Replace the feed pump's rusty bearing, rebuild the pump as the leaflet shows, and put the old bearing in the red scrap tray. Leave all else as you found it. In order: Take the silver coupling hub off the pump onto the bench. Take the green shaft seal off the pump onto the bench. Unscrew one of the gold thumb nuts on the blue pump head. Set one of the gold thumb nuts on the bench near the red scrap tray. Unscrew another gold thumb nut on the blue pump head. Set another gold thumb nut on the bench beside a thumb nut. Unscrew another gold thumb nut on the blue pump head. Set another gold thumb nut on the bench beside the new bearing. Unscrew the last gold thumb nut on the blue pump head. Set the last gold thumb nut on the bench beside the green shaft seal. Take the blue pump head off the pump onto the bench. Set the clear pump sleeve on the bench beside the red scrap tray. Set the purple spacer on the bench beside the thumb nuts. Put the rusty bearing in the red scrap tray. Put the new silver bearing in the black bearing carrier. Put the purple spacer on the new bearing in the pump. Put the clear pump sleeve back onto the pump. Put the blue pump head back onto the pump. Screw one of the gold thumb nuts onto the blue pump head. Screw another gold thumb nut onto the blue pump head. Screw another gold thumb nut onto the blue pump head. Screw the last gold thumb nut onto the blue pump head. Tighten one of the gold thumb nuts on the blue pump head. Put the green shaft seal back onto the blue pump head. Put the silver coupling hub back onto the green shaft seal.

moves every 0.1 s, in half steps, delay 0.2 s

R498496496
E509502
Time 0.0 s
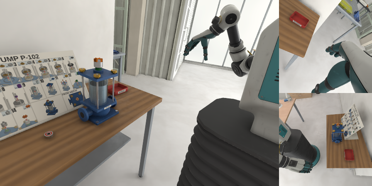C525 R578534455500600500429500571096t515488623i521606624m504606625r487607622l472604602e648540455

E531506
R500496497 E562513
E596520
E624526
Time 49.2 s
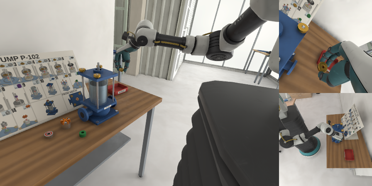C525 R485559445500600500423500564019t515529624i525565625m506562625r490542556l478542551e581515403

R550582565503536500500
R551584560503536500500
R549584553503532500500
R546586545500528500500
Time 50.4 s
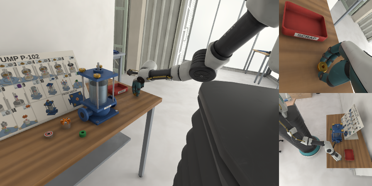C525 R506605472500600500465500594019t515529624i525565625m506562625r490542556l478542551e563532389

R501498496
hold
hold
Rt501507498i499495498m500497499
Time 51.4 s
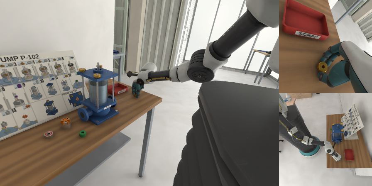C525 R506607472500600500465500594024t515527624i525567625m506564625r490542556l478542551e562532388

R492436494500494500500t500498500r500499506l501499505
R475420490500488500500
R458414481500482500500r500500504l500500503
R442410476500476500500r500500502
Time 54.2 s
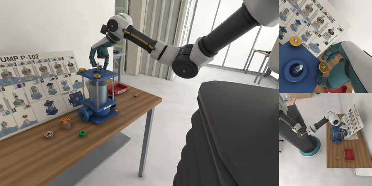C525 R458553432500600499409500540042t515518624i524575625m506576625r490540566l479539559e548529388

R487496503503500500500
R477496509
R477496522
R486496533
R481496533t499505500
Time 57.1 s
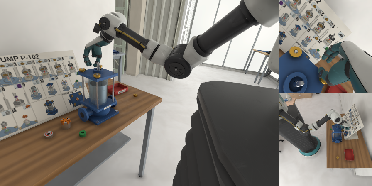C525 R452552431499600501408499540022t523539621i524575625m506576625r490540566l479539559e541528385

R485502534t482473504
R476504507t481471503
R474502481t484475501
R480496461t492486499
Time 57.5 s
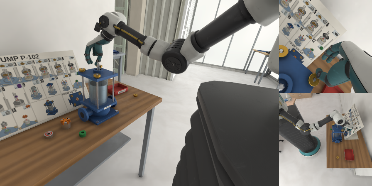C525 R450552439500600500409500541032t521529623i524575625m506576625r490540566l479539559e537524387

R495494452t499492499
R516496456t507495500
R532496464t513494502
R541498482t518493504
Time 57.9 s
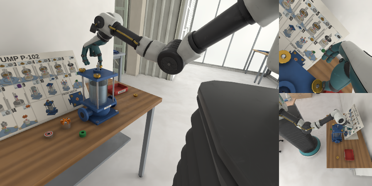C525 R447553435500600501408500540047t496513622i524575625m506576625r490540566l479539559e534526383

R536502501t521494504
R520502526t522502502
R502498538t508508500
R482496534t500509500
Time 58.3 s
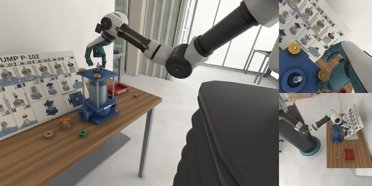C525 R453552432500600501408500540052t510508624i524575625m506576625r490540566l479539559e542528385

R468496520t495510500
R459494500t497512500
R461494478t501511499
R478496461
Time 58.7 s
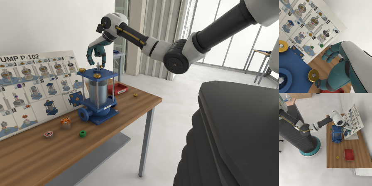C525 R451553439501600500409500540049t514511625i524575625m506576625r490540566l479539559e538525387

R498496455t503502500
R522496464t502499500
R537496476t501496501
R543496499t500494501
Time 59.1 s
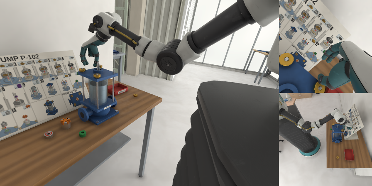C525 R446552433500600501409500540036t514524623i524575625m506576625r490540566l479539559e534526383

R540498517t497490502
R526498534t494489501
R510500545t489490501
R488496542t488498500
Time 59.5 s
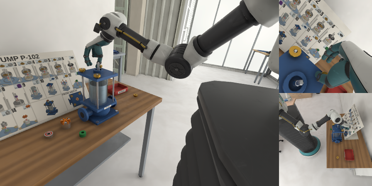C525 R452552431500600500409500540037t524524624i524575625m506576625r490540566l479539559e541528385

R467496527t489506499
R459496500t495506499
R462494477t501504500
R481494461t504503500
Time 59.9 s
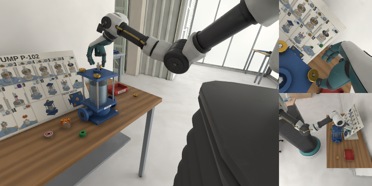C525 R452552439500600500409500541048t513513625i524575625m506576625r490540566l479539559e538525387

R500494456t507501500
R523498462t507499500
R537498474t506495501
R545500496t503492502
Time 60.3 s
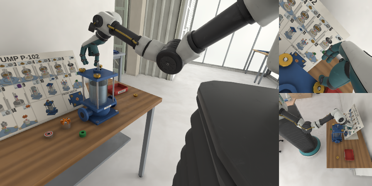C525 R446552434500600501408500540037t511523623i524575625m506576625r490540566l479539559e533526383

R544498513t499490502
R542500512t496491501
R536500501t492494500
R521498494t494499500
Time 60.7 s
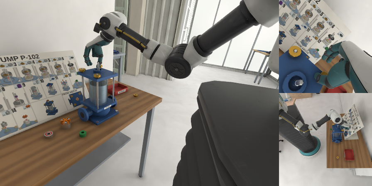C525 R451552431500600501409499540039t522522624i524575625m506576625r490540566l479539559e542528385

R508496494t497503500
hold
hold
hold
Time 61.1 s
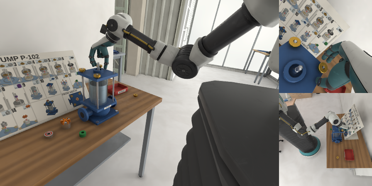C525 R457552432500600501409500541045t515515625i524575625m506576625r490540566l479539559e547529387

R492496504
R481498510
R481498523
R486496533
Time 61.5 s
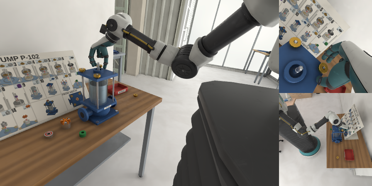C525 R457552432500600501409500540043t515518625i524575625m506576625r490540566l479539559e546529387

R481494533t500505499
R467496522t500508499
R460496498t502507499
R464496478
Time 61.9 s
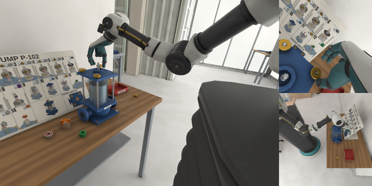C525 R453552438500600500409500540046t514514625i524575625m506576625r490540566l479539559e540526387

R481496461
R500496456t502500500
R520496462t502498500
R536498475t501496501
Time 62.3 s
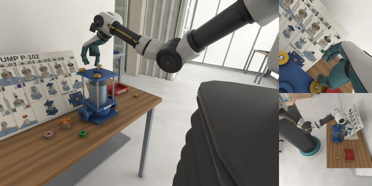C525 R446552436500600500408500540038t515522624i524575625m506576625r490540566l479539559e533525384

R544498497t500494501
R540498517t498491501
R526500534t495491501
R510498544t490493501
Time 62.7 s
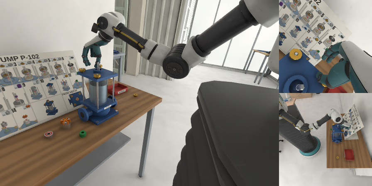C525 R451552430500600501409500540036t520525624i524575625m506576625r490540566l479539559e540529384

R487496541t488500500
R467496525t490506499
R457496499t496506499
R464494478t502504500
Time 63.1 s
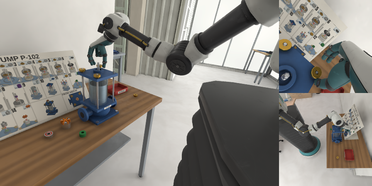C525 R453552438500600500409500541048t515512625i524575625m506576625r490540566l479539559e540526387

R481494464t504503500
R500496456t507501501
R522498461t508498501
R538498472t507494501
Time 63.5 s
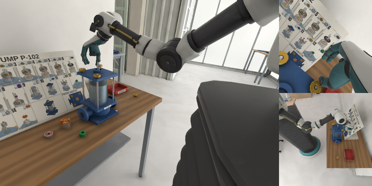C525 R446552437500600501409500540041t509519624i524575625m506576625r490540566l479539559e533524384

R545500496t504492501
R543500517t499490501
R526498534t496492501
R510498542t492495500
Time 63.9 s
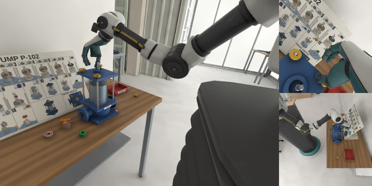C525 R451552430500600501408500540038t521522624i524575625m506576625r490540566l479539559e540528384

R487496538t491501500
R468496523t491507499
R459496500t495508499
R464496478t499508499
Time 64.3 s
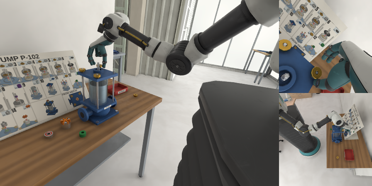C525 R453552438500600500409500541051t516510625i524575625m506576625r490540566l479539559e540526387

R481494464t501506500
R500496456t505503500
R522498461t505500501
R537498474t506495501
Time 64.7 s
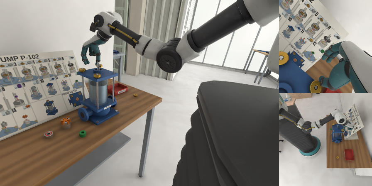C525 R446552436500600500408500540039t509521623i524575625m506576625r490540566l479539559e533524384

R545500496t504492502
R543500517t500489502
R530500535t496488501
R512500546t491490501
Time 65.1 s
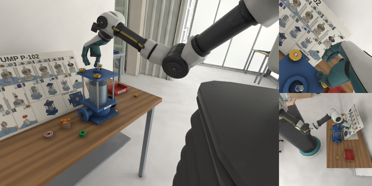C525 R450552430500600501408499540034t520527623i524575625m506576625r490540566l479539559e539528384

R488498542
R468498526t490505499
R460496498t495507499
R464494478t498506499
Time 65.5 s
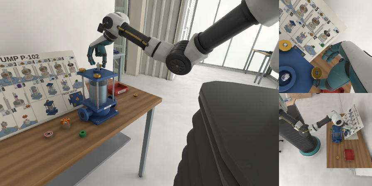C525 R454552437500600500409500541052t518509625i524575625m506576625r490540566l479539559e540525387

R479494462t501505500
R500496456t505504500
R523498459t507500501
R538500472t507496501
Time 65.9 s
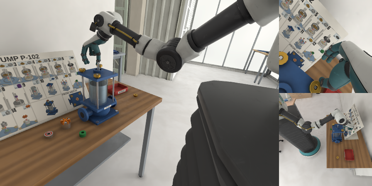C525 R446552436500600501408500540041t508520623i524575625m506576625r490540566l479539559e533524384

R545500496t505491502
R543500517t501488502
R530500535t496488501
R513500544t491490501
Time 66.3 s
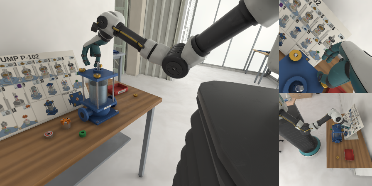C525 R450551430500600501408499540034t520527623i524575625m506576625r490540566l479539559e539528384

R490498541
R470498527t489506499
R460498501t494508499
R464496478t498508499
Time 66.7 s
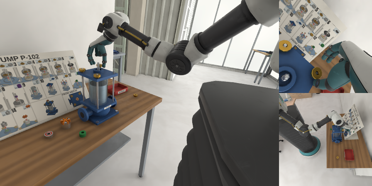C525 R453552438500600500409500541052t516509625i524575625m506576625r490540566l479539559e540525387

R481494461t501506500
R500494456t505503500
R522498461t507500501
R538500472t507495501
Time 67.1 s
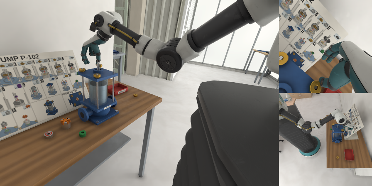C525 R446552436500600501408500540040t508520623i524575625m506576625r490540566l479539559e533524384

R547500497t504493501
R547500515t500491501
R541498513t497494501
R534500500t494498500
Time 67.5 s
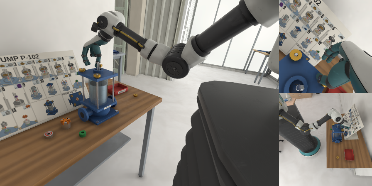C525 R449551430500600501408500540037t518523624i524575625m506576625r490540566l479539559e539528384

R520498491t496501500
Rt498502500
Rt500503500
hold
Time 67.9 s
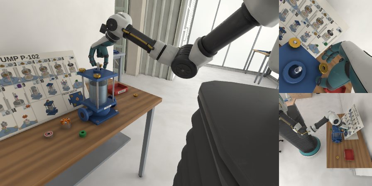C525 R457552432500600501409500541045t515516625i524575625m506576625r490540566l479539559e547529387

hold
R491496505
R480494512
R481494523
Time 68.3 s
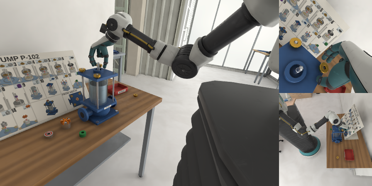C525 R457552431500600501409500540042t515518625i524575625m506576625r490540566l479539559e547529387

R486496533
R479496532
R468496520t502505499
R461496497t502504499
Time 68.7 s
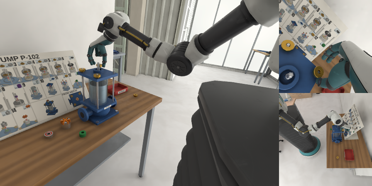C525 R454552436501600500409500540046t513514625i524575625m506576625r490540566l479539559e542526387

R465496476t502503499
R479496462t502501500
R502496457
R522496464t501498501
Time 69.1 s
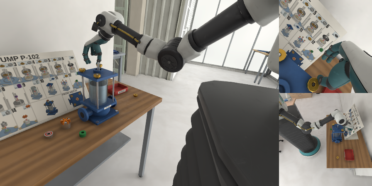C525 R447552437500600500408500540039t514521623i524575625m506576625r490540566l479539559e533524385

R536496475t500497501
R543496499t498495501
R541498513t497495501
R537498512t495497500
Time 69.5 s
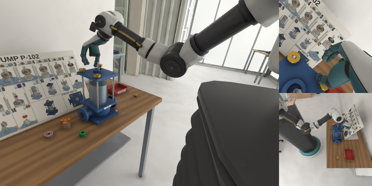C525 R449551430500600501409500540038t519522624i524575625m506576625r490540566l479539559e537528383

R531498500t494501500
R519496492t497502499
Rt500501500
Rt501501500
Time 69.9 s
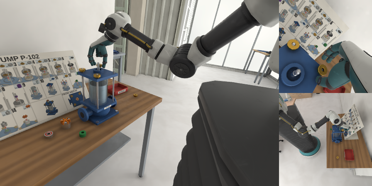C525 R456552432500600501409500541044t515517625i524575625m506576625r490540566l479539559e546529387

hold
hold
Rt500512500i500488500m500489500
R501498498500498500500
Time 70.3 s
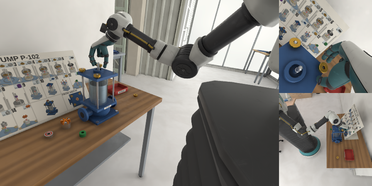C525 R457551431500600501409500540043t515518625i524575625m506576625r490540566l479539559e547529388

Rt500513500i500487500m500488500
R503496497500500500500t500502499i500499500m500499500
Rt501507498i499498499m500500499r500500498l500500499
R501498498t502512496i498495498m500498498r500500497l500500497
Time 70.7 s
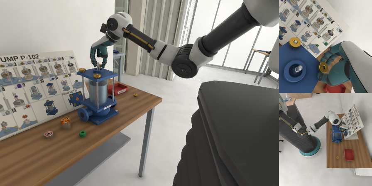C525 R457552432500600500408500540022t515527625i524565626m506564625r490540566l479539559e547529388

Rt502513496i499493498m500496498l501500497
R500496497502494501500t501514496i499491497m500494498r500500497
R500496497502460501500r500500497l501501498
R501496498500424500500t501510497i499493498m500497499l500500498
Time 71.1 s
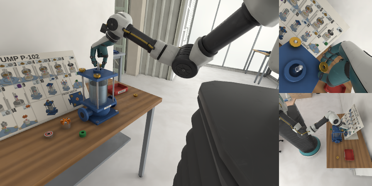C525 R457552432500600500408500540021t515529624i524565626m506564624r490540563l479539557e547529388

R500496500500404500500t502510498i499494499r500500497l500500498
R501496498499402502500t502512497i499493498m500496499l500500498
R500488497499420502500t501513497r500501497l500501498
R501476496499456502500t501514497i498492498m500495499l500501498
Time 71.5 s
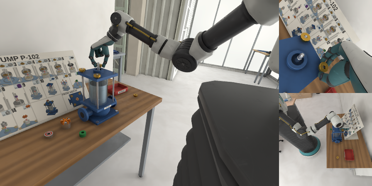C525 R457552432500600501400500498021t515529624i524565625m506564624r490540560l479540554e547523393

R503462497t501513496r500501498
R510450500500504500500t501514496r500501498l500501499
R522454508500512500500t501509498i499494499m500497499l500501499
R539472519500518500500i499493498r500501499
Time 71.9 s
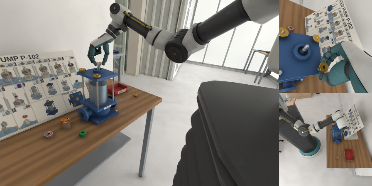C525 R457550432500600500407500463020t515529624i524565625m506564625r490541558l478541552e541516396

R551494529500524500500r500502499
R559512533500532500500
R563524534500536500500
R561530532500540500500
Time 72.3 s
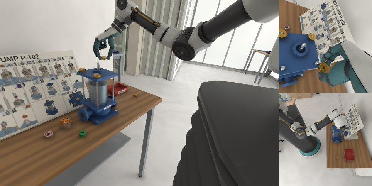C525 R464543436499600501404500474021t515529625i524565626m506564625r490542556l478542551e550515401

R558532530500540500500
R552534528500540500500
R550536528500540500500
R547534525500540500500
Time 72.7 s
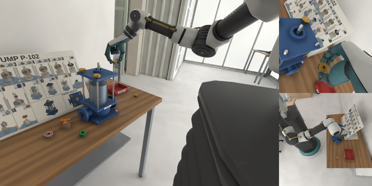C525 R476549443500600501400500500021t515529625i524565625m506564625r490543556l478542551e570510406

R545534524500540500500
R543536523500540500500
R542538521500540500500
R542536521500540500500
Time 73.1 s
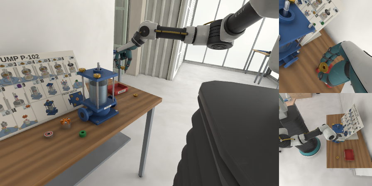C525 R485557449500600501404500528021t515529625i524565625m506564625r490543556l478542551e582503409

R542536521500542500500
R542538521501542498500
R540540520501542498500
R540542520500540500500t501511497
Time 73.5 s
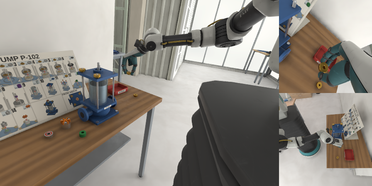C525 R493564453500600500414500551021t515529625i524565625m506564625r490543556l478542551e588502408

R540542520500540500500
R542544521501542498500
R539546522501542498500
R539552522500540500500
